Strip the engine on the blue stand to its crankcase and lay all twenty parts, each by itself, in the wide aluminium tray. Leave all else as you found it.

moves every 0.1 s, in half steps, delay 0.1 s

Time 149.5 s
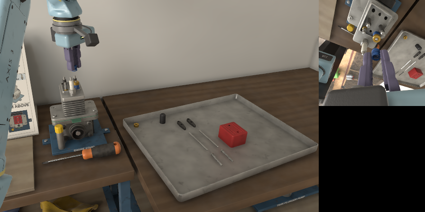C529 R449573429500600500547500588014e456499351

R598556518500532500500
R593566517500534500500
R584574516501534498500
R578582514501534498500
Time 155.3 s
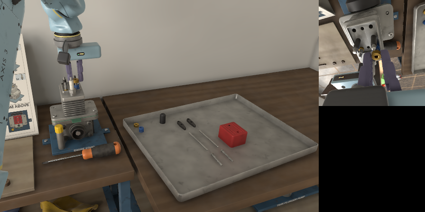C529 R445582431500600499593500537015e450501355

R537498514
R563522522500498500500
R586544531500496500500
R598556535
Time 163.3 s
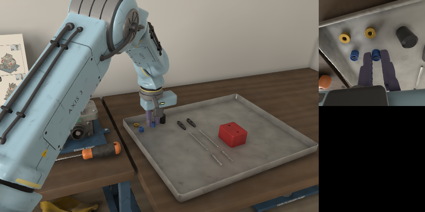C529 R498623441500600500589500545014e479529374

hold
hold
hold
R500500500500500500510
R500500500500500500507
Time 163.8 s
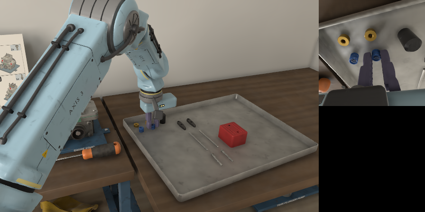C529 R498625441500600500589500545014e479529375

hold
hold
hold
hold
R498486499
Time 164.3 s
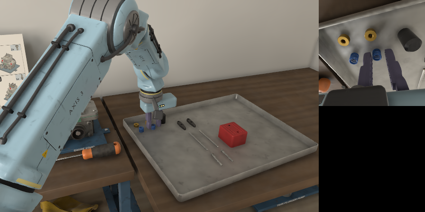C529 R498625441500600500589500545021e479529375

R496468499500504500500
R496440499500530500500
R494420498500560500503
R488410496500578500500
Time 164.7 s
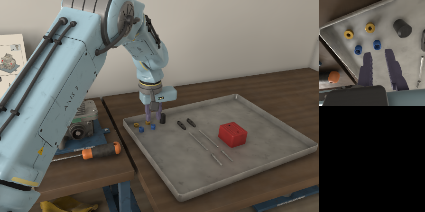C529 R497615441500600500595500530021e477525373

R482416494500584500500
R477424494500588500500
R476430493500588500500
R471436492500588500500
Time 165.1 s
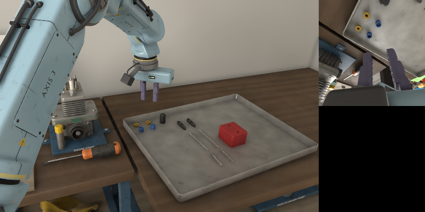C529 R493598439501600500595499468024e468516369

R466440488500588500500
R462444488499588502500
R459446485500590503500
R454452485502592501500
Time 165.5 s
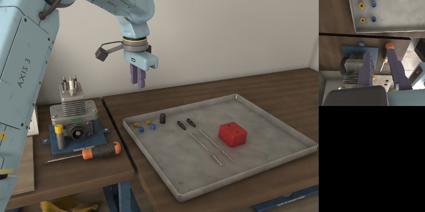C529 R486585437500600500554500416024e458510365

R453458484500588500500
R447460485500590500500e457478477
R445464481499588502500
R439468479499590502500
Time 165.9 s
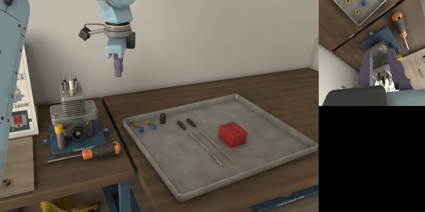C529 R475575433500600500490500401024e448504360

R436474479500588500500
R429480476500590500500
R425488474500586500500
R424504476499578502500
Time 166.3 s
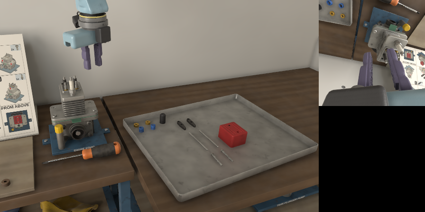C529 R461570428500600500431500427024e437500354

R435520478499566502500
R462536488500542500500
R485550497500520500500
R498556499
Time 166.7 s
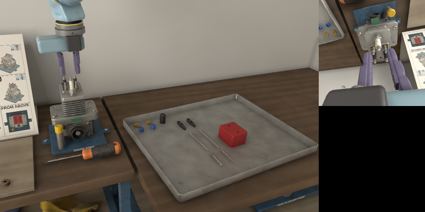C529 R449577425500600500408500462024e427500350

R501554498500502500500
R500544500
R500528503
R500514500
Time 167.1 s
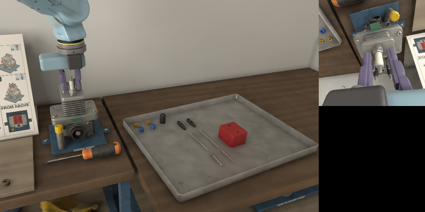C529 R449586425500600500407500463024e426502353

hold
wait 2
R498498499
R496500499500500500476
R496500499
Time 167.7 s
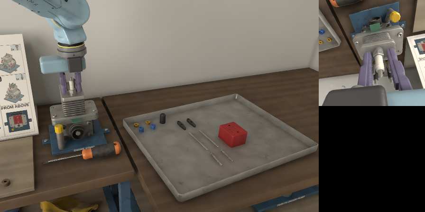C529 R449587424500600500407500462024e425502354

R498500499
hold
hold
hold
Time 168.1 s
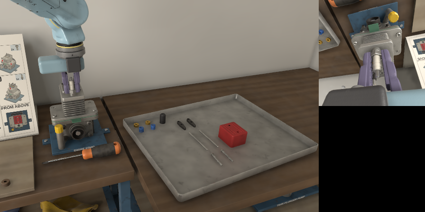C529 R448587424500600500407500462015e425502353

R502500501500492500500
R500500503500456500500
R499500504500414500500
R497500505500396500500
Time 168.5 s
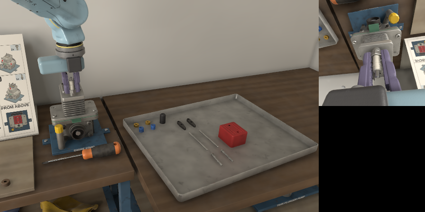C529 R448587425500600500418500443015e428501353

R497500505500392500500
R498500503500390500500
R496500502500392500500
R496500502500392500500
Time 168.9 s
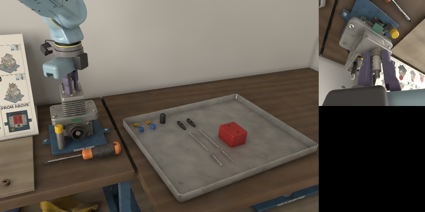C529 R447587425500600500474500403015e433500353

R497500500501390498500
R497500500501392498500
R498502499500390500500
R498502499501390498500
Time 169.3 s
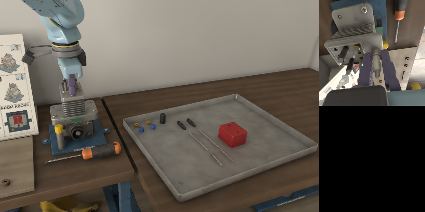C529 R445587425500600500551500414015e438499352

R500502497501392498500
R500502497500394500500
R501502496500392500500
R502502497502390501500
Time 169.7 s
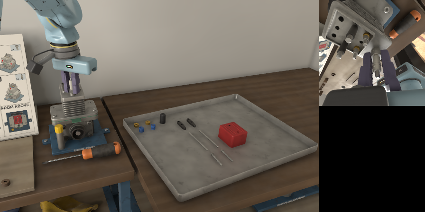C529 R445587424500600499597500477015e444498351

R502502497502390501500
R504502498500392500500
R504502498500392500500e534500497
R506502499502392501500
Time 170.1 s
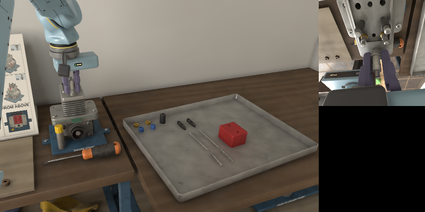C529 R445587422500600499584500555015e449498350

R506502499500390500500
R506504499500392500500
R507504500500392500500
R506504502500394500500
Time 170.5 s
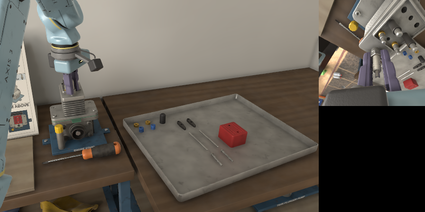C529 R447587422500600500508500600015e457498350

R506504502500394500500
R505504503500392500500
R505504503499398502500
R503504502500436500500
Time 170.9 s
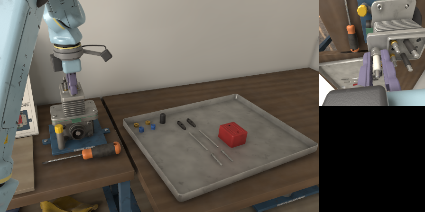C529 R448587422500600500435500576015e463500350

hold
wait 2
R500500500500500500500
hold
hold
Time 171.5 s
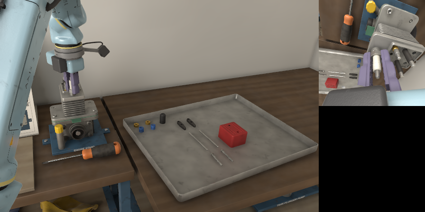C529 R448587423500600501422500562015e464500350

hold
R500500500500500500510
R500500500500500500508
hold
hold
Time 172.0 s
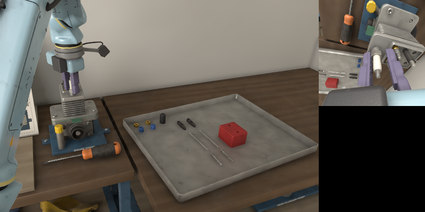C529 R448587422500600501422500562023e464500350

R498500499500518500500
R499500494500560500500
R496500492500594500500
R493498493500606500500
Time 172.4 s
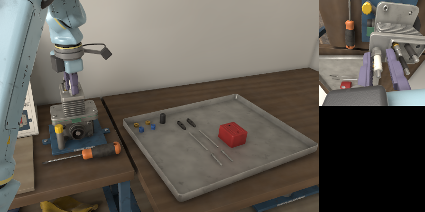C529 R448587422500600500444500583023e462499350

R491496496500608500500
R491494499500612500500
R492494501500610500500
R492496504500610500500
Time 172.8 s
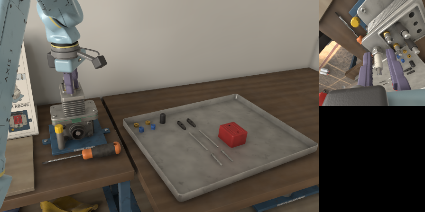C529 R446586421500600500531500595023e454497349

R491496506500612500500
R493496507500612500500
R494494508500610500500
R496494509500610500500
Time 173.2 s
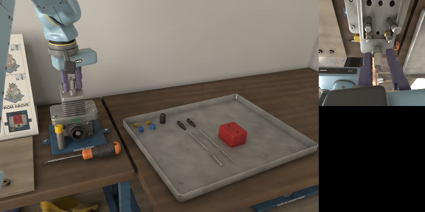C529 R445585422500600500586500551023e449497349

R497496510500610500500
R500496510500610500500
R503496510500612500500
R504496508500612500500
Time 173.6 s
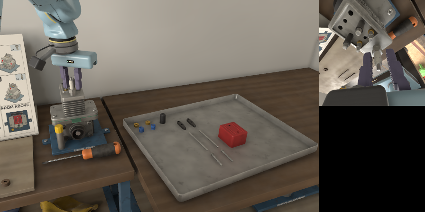C529 R444584424500600500596500471023e444497350

R504496508500610500500
R507494507500608500500
R508494506500610500500
R510496503499612502500
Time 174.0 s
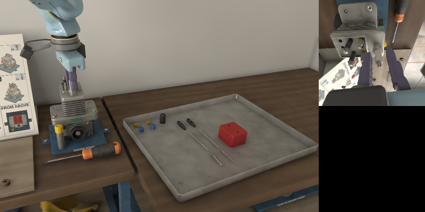C529 R446583426500600500543500410023e438498351

R510496500499610502500
R510496500500610500500e483502500
R507496497500610500500
R509496494500610500500
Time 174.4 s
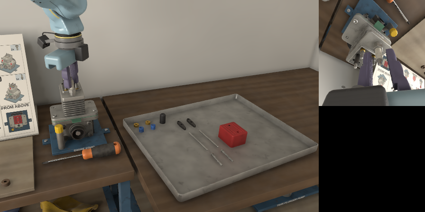C529 R447582426500600500463500407023e433499352

R507496493500610500500
R506494492500610500500
R500496493502592501500
R495498494502550501500
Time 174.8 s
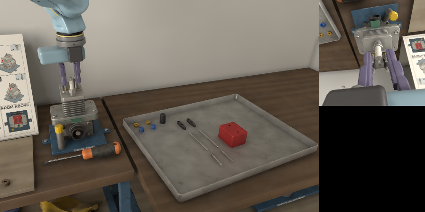C529 R449581424500600500407500463023e428500351

R492500497500514500477
hold
R497500500
hold
